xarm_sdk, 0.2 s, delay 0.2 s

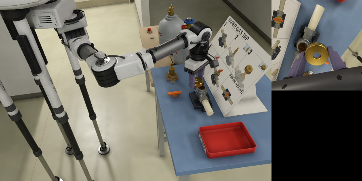R 779 -138 148, 0 0 -100, -63 -78 0, 52. Base. Camera 683 -939 784, -16 75 -64, 99 12 -10
arm.set_servo_cartesian([779.3, -137.8, 147.8, -179.9, -0.2, -39.1])
arm.set_gripper_position(398)
base.move(0.0, 0.0, 0.0)

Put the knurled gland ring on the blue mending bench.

arm.set_servo_cartesian([725.0, -201.4, 113.7, -180.3, 0.0, -31.1])
arm.set_gripper_position(321)
